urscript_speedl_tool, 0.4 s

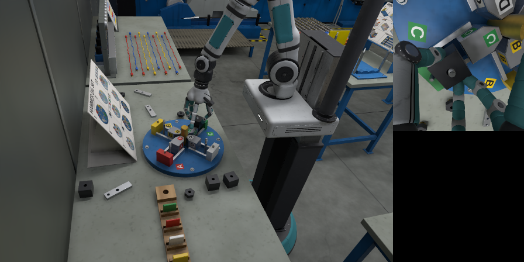R 48 738 1025, -10 98 -15, -90 -3 44, 30, tips 0 -42 146, 112 -36 130, 7 12 146, -8 11 146, -108 -35 133. Base. Camera 835, 5 62 78, 100 -8 0

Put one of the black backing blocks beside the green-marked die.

speedl(in_tool([-0.005, -0.002, 0.023, 0.00, 0.00, 0.00]), a=5)
rq_move(230)
set_thumb([0.000, 0.000, 0.000])
set_index([0.000, 0.000, 0.000])
set_middle([0.000, 0.000, 0.000])
set_ring([0.000, 0.000, 0.000])
set_little([0.000, 0.000, 0.000])
set_base([0.000, 0.000, 0.000])
